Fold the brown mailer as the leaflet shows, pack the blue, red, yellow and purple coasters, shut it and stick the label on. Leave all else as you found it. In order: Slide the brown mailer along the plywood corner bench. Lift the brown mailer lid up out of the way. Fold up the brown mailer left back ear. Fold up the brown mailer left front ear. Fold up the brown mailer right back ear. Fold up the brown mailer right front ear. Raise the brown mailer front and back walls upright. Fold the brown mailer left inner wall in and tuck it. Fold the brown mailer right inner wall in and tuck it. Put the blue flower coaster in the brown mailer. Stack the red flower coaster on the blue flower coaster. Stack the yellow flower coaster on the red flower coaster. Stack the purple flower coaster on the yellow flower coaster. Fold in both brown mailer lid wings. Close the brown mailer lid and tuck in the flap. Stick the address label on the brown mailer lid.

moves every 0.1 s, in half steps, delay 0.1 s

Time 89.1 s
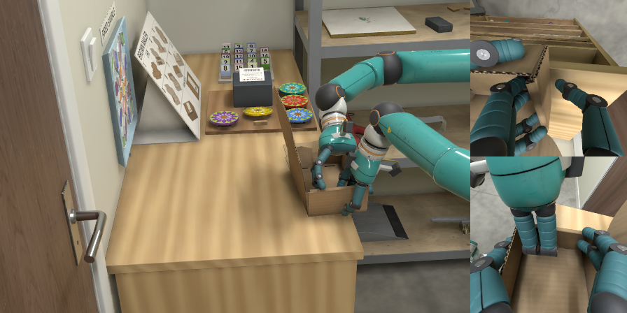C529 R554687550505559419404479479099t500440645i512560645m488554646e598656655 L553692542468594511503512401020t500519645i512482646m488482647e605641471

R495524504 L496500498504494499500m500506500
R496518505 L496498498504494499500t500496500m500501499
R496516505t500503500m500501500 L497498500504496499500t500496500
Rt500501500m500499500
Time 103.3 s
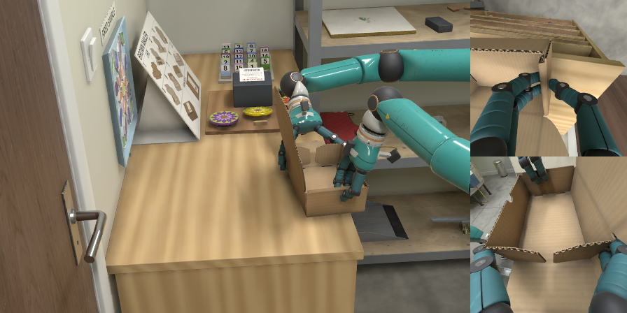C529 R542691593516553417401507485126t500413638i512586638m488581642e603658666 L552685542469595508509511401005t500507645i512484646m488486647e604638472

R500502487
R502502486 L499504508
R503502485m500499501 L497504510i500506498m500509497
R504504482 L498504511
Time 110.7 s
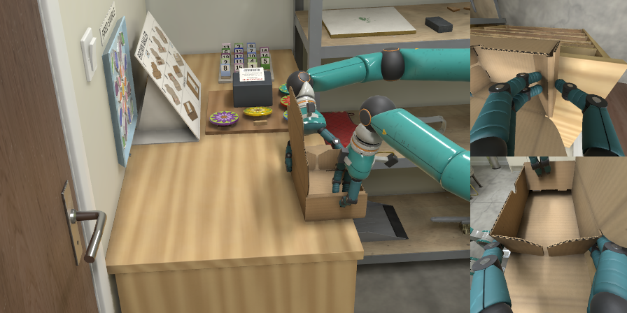C529 R543692591511556418401499487126t500421644i512572647m488568647e605659670 L551684538478595524503525403014t500515644i512483645m488486645e608640466

Rt500525508i500492503m500468504 L500502500490498500500t500482492i500514495m500512495
L500502500489498498500t500482492i500515495m500514495
L500502500489498498500m500514495
Lt500486494i500512496m500514495
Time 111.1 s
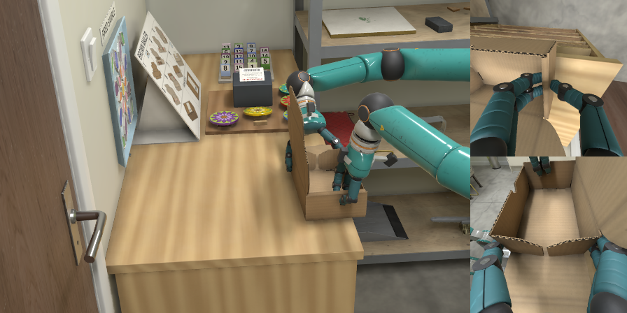C529 R543692591511556418401499486126t500421643i512572647m488568647e605659670 L551685538478596516505517402004t500510642i512488644m488489644e606639469

Li500512495m500514494
Lt500485493i500512495m500514494
Lt500484493i500513495
hold
Ri500493503
L500502500497500500500
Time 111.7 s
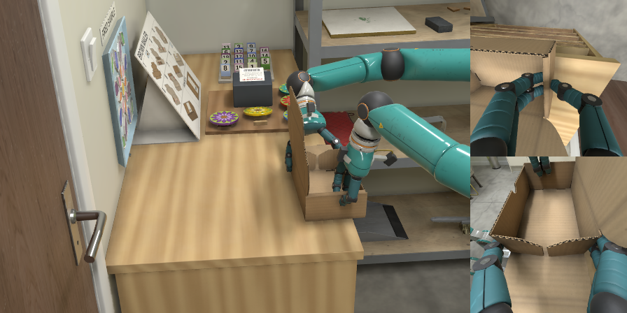C529 R543692590511556418401499487126t500421643i512572647m488568647e605659670 L551685537478596515505516401004t500510643i512489645m488489645e606639469

L500508503487498500500
L501514504482496499500
L501520504479494499500e484488532
L500526503480496497500
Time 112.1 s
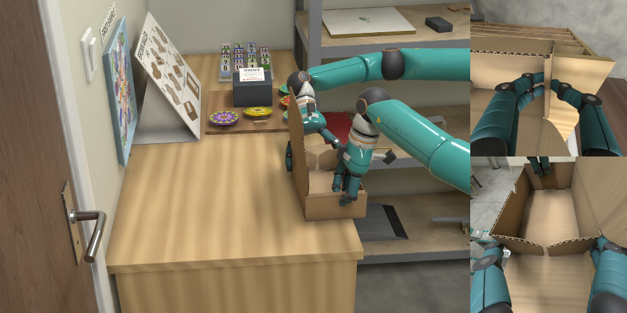C529 R543692591511556418401499487126t500421644i512573647m488568647e605658670 L551685538478597506507507400003t500510643i512489645m488489644e604638472

hold
Lt500483491m500513495
L500524500
hold
Rt500516506i500495502m500479504
Rt500504501i500499500m500495501
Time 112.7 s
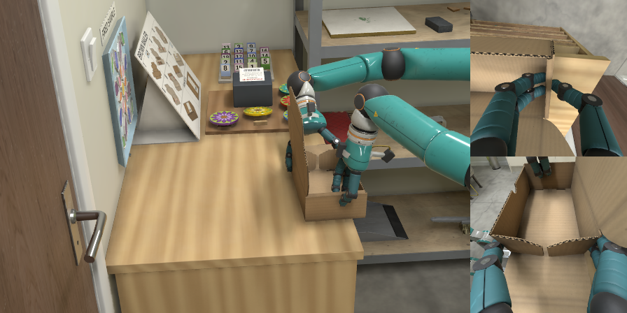C529 R543692591510556418401499487126t500421644i512573647m488568647e605658669 L551685538478598499508501400003t500510643i512490644m488490644e603635476

Rt500499500i500501500m500501500
Rt500499500
hold
hold
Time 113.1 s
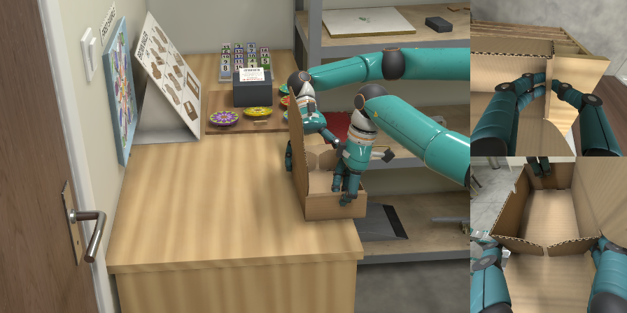C529 R543692590510556418401499487126t500418643i512576646m488570647e605658670 L551685538478598499508501400003t500510643i512490644m488490644e603635476

L500524500496498498500t500485493i500510496m500511496
Rt500502501i500498501 L501526502493498498500t500488495i500507498m500509498
L501526502490498497500t500491496i500505498m500507498
Rt500503500i500497501m500498501 L500528500492498496500t500492497i500504499m500506499
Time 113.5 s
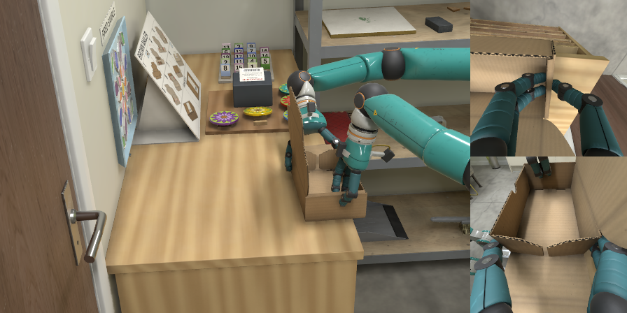C529 R543692591510556418401499487126t500418643i512576646m488570647e605658670 L551685538478597496509498400003t500510643i512490644m488490644e602635477

L500528500492498496500t500493498i500503500m500505499
L500522500492498496500t500494498i500502500m500504499
Rt500502501m500498501
Ri500498501 L500512500497500500500t500494498m500503499
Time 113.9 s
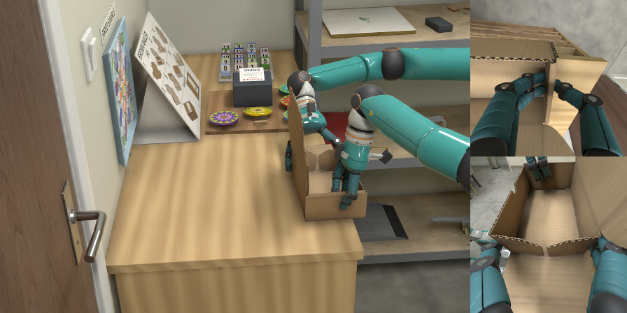C529 R543692590510556418401499487126t500419642i512575646m488570647e605658670 L551688538480598490511492401005t500511643i512489645m488489645e601635480

Lt500495498
Rt500503502
Rt500499499i500501499m500501500 L500512500502500499500i500502500
Rt500497498i500503498m500503499 L502514499506502505500i500501500
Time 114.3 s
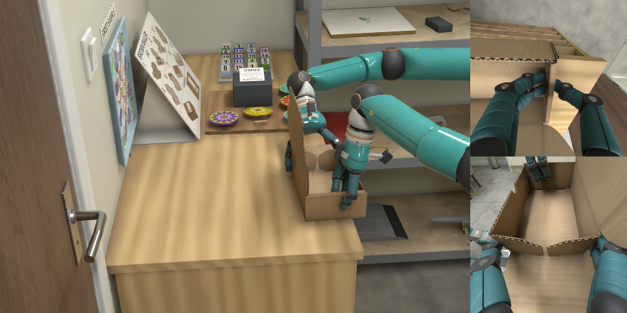C529 R543692591510556418401499487126t500419642i512575646m488570648e605658670 L551688538479597490510492401005t500512643i512489645m488489645e601636480

R500498503t500498499m500502500 L503516498513506510500m500502500
R500492520502504499500t500496498i500506497m500509496 L503514498516506511500i500502499
R504484542503504500500t500502501i500502499m500506497 L502514496517506512500t500495499m500503500
R511470564500500507500t500503502e527474545 L503514498515506513500
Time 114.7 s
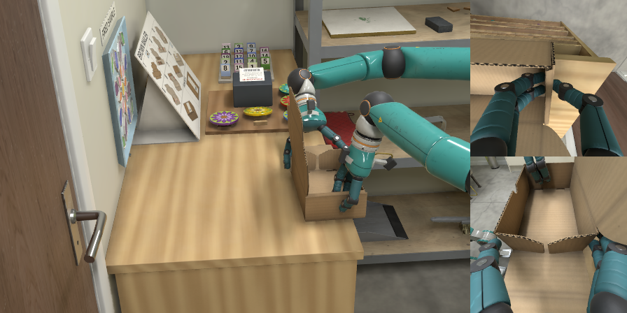C529 R544690595509557418401499489126t500416640i512579643m488577645e607657673 L551689538470595502507504400005t500511643i512488645m488489645e604638472

R517458575499496516500t500512505i500496502m500495501 L503514498515506513500
R522448566500486530500m500496502 L502512499517506512500
R525446546500474543500t500512503i500492503m500493502 L502514499516506511500
R519448518500466550500i500490502m500487501 L502512499512506509500
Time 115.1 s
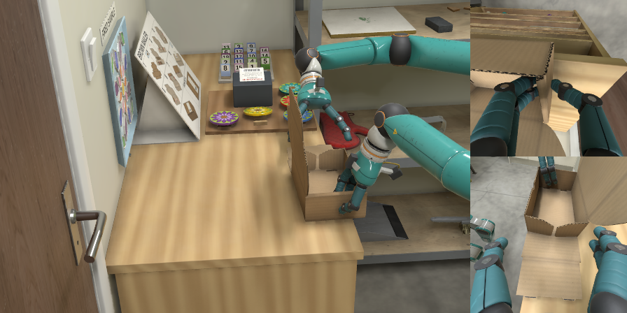C529 R548679609505558419405478478126t500428645i512575645m488573646e615651683 L551690538461591514501515401005t500511644i512488645m488489646e609640464

R510452493502464552500t500505500i500490501m500487500 L502508499506504505500i500504499m500505498
R505456476503462553500t500505500i500487501m500488500 L501504502504502502500
R502462466504462552500t500508500i500488500m500489500e486482485 L501502502
R500474457506466548500t500508500i500488500m500488500
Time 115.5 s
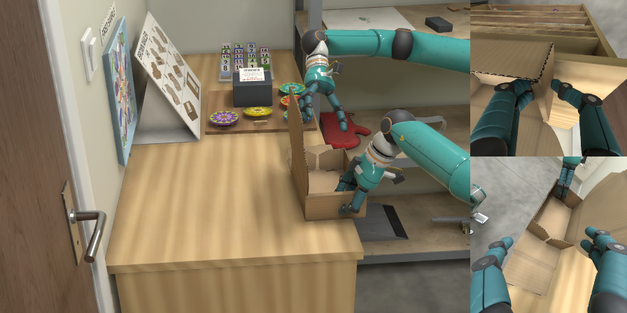C529 R550670606504561421427448456109t500434646i512563647m488559647e614649683 L551690538459589517499519402005t500511644i512488645m488489646e610641462

R500482450507468545500t500508500i500489500m500488500 L504502502
R498490444508470544500t500507500i500488500m500488500 L504502502500502500500
R497494440512470542500t500507500i500488500m500488500 L504502502
R497496440512472539500t500508500i500488500m500488500 L504502502
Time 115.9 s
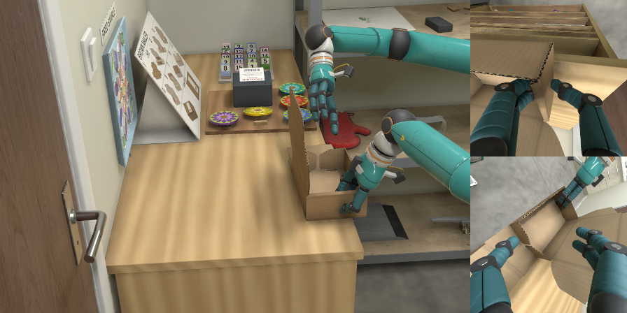C529 R549667593500568427466431436083t500445646i512547647m488543647e608647676 L552690538459589518498519402005t500511644i512488645m488489646e610641462

R497498440512474536500t500509500i500488500m500488500 L504502502500502500500
R492502436516476531500t500509500i500488500m500488500 L504502502
R488506431519480525500t500510500i500488500m500488500 L504502502
R485510431521486521500t500509500i500488500m500488500e470478437 L504502502
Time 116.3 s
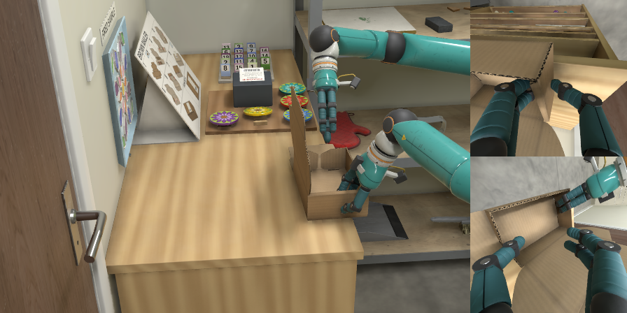C529 R547667579497576435495435424059t500455646i512533647m488529647e601645665 L553690538459589518497518402005t500511644i512488645m488489646e610641462

R484512432523488517500t500503500i500495500m500495500e471474429 L502502503500502500500
R484512432522490513500t500505500i500494500m500495500e473474425 L502502503
R486516432520492510500t500505500i500494500m500495500 L503502500
R490514440516496505500m500495500 L503502500
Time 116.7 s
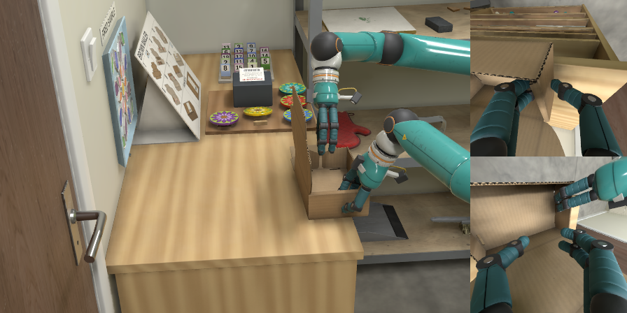C529 R544670566493585447507447415046t500461646i512526647m488523647e596640653 L553690539459589518497518402005t500511644i512488645m488489646e610641462

R492508443514500502500t500505500i500494500m500495500
R496512445513500498500t500506500i500494500m500495500 L501502502
R497514447513500498500t500506500i500494500m500495500
R496514448512502496500t500506500i500494500m500495500
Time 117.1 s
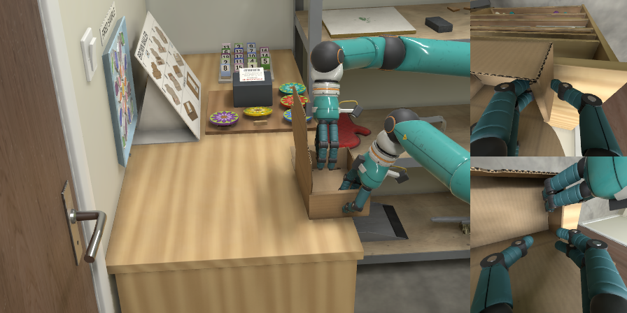C529 R542673553494590457509457410033t500468646i512519647m488517647e593638636 L553690539459589518497518402005t500511644i512488645m488489646e610642462

R495512451510502497500t500506500i500494500m500495500
R497508470t500506500i500494500m500495500
R500502490t500506500i500494500m500495500
Rt500506500i500494500m500494500
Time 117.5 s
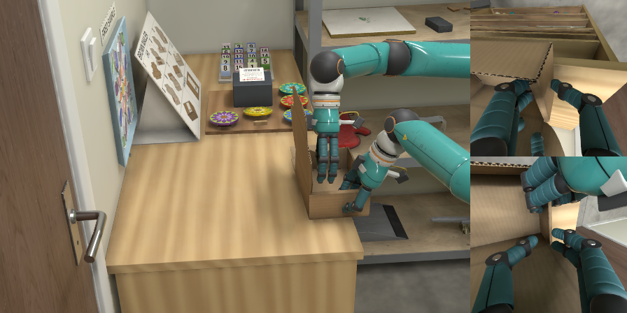C529 R542675545495592462507463408018t500475646i512511647m488510647e593636622 L553690539459589518497518402005t500511644i512488645m488489646e610642462

Rt500507500i500494500m500494500
Rt500506500i500494500
Rt500506499
Rt500506499
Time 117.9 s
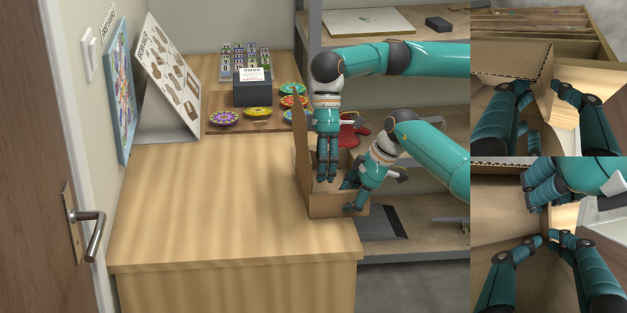C529 R542675545495592462507462408005t500483646i512505647m488505647e593636623 L553690539459589518497518402005t500511644i512488645m488489646e610642462

R500502500t500506500
R498512494500498500500t500505500
R496520491500496500500t500505500
R497522492t500505500 L500504500
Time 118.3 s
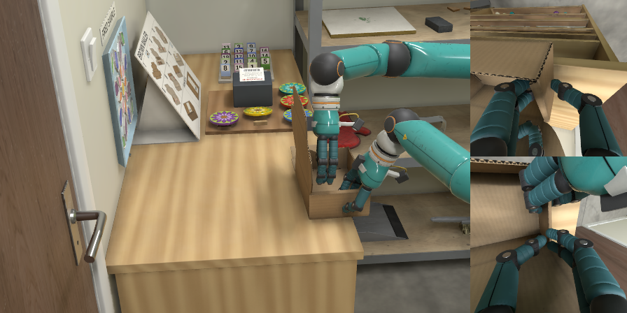C529 R541677544496592462509462408000t500489646i512504647m488504647e593637621 L553690539459589518497518402005t500511644i512488645m488489646e610642462

R497520500t500505500
R500520503t500502499i500498499m500498499 L500506500
R499522506t500508496i500493497m500493497e498504507 L500508500
R500522503t500514492i500489494m500488494 L500510500
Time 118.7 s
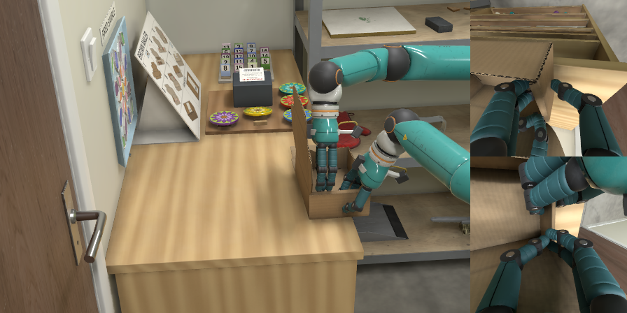C529 R541681545496592462509462408000t500493645i512502646m488503646e592639622 L554690539459589518497518402005t500511644i512488645m488489646e610641462

R500520503t500518490i500487493m500486493 L500512500i500505498m500506497
R500514500t500511494i500493496m500492496
R499508498t500503498i500499499m500498499
R499504498t500499501i500502501m500502501
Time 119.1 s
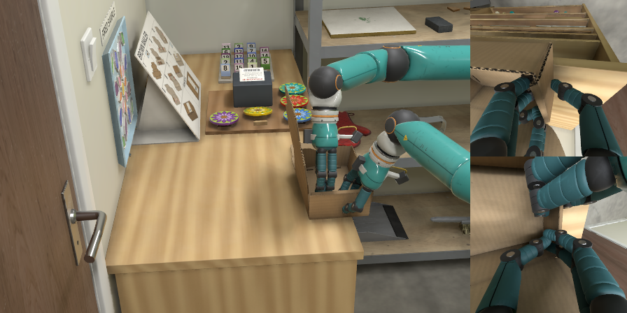C529 R541684545496592462509462408000t500495644i512500645m488501645e592640623 L553691539459589518497518402005t500511644i512488645m488489645e611641462

Rt500499500i500502501
R499500498
R498490501
R500476503
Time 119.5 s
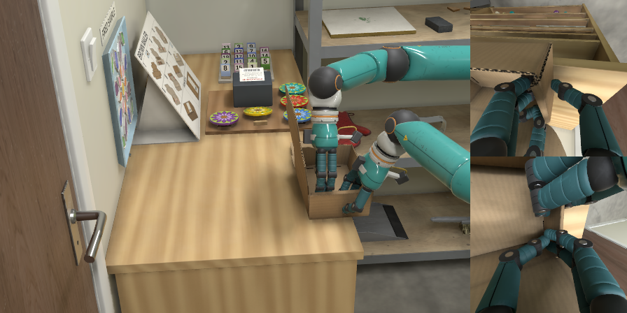C529 R541683546496592462509462408000t500493644i512501645m488502646e592640623 L553691539459589518497519402005t500511644i512488645m488489645e611641462

R500466503
R500466497
R500480487m500499500
R503498480
